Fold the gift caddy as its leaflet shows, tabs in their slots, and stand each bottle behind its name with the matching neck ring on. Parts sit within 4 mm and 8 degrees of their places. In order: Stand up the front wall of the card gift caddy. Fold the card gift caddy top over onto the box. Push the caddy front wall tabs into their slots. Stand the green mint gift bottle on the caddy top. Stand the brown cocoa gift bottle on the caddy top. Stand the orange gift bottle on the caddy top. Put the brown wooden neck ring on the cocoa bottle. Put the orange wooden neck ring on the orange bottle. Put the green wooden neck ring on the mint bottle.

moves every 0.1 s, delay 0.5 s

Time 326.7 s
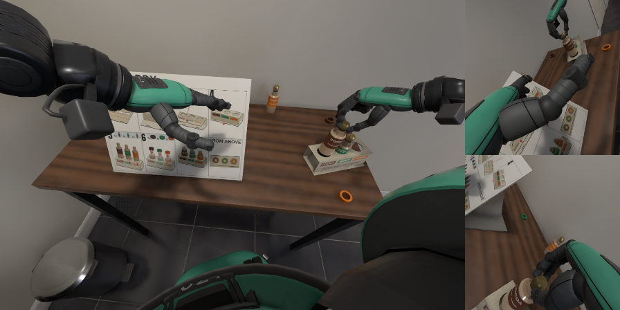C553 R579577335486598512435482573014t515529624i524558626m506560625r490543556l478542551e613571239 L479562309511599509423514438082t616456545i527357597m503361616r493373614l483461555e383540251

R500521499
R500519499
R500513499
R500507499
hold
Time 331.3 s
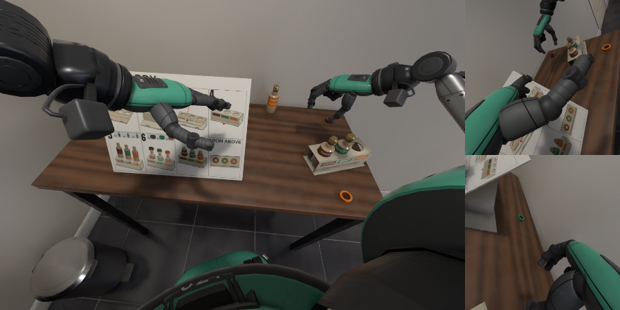C553 R569579355492598517427482566056t515511625i524582625m507582625r490540566l479539560e617562255 L479562308511599509423514438082t616456545i527357597m503361616r493373614l483461555e383540251

R489497531504497497500e480423532
R484499536504497496500e472448536
R478498541505496496500e467470540
R476498546506494496500
R475498549506494495500
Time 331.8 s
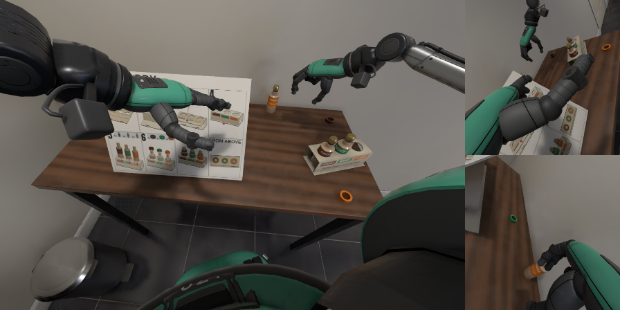C553 R561578372497597523421484559056t515511625i524582625m507582625r490540566l479539560e619537272 L479562309511599509423514438082t616456545i527357597m503361616r493373614l483461555e383541251

R476500548506494495500
R480506537505495496500
R489516520
R497518508
hold
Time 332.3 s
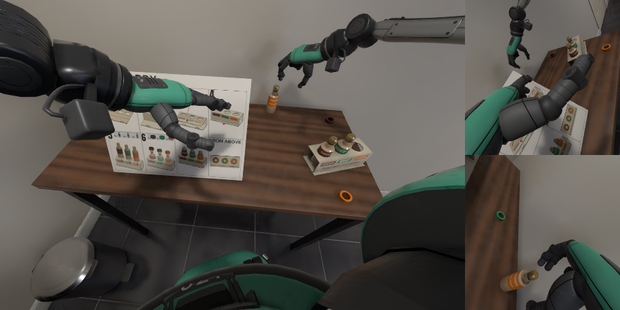C553 R552576392502595530415486551056t515511625i524582625m507582625r490540566l479539560e606512291 L479562308511599509423514438082t616456545i527357597m503361616r493373614l483461555e383540251

R501503500
hold
R500500499501500500500
hold
hold
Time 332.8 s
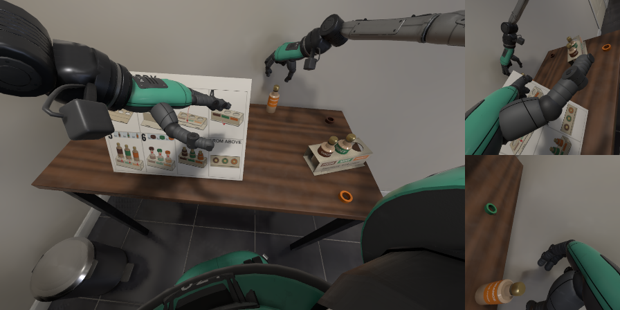C553 R546582406505594535412488546056t515511625i524582625m507582625r490540566l479539560e592515304 L479562308511599509423514438082t616456545i527357597m503361616r493373614l483461555e383540251

hold
hold
R502506499t500503500i500497500m500497500
R505513498t500505500i500495500m500495500
R505519497i500495500
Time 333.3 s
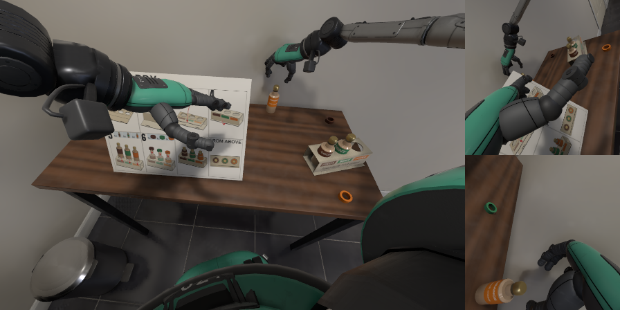C553 R546582406505593536412487546056t515511625i524582625m507582625r490540566l479539560e593516304 L479562308511599509423514438082t616456545i527357597m503361616r493373614l483461555e383540251

R503520498t500504500i500495500m500495500
R501518499t500504500i500495500m500495500
R500513500t500504500i500495500m500495500
R499507500t500504500i500495500m500495500
Rt500504500i500495500m500495500
Rt500505500i500494500m500495500
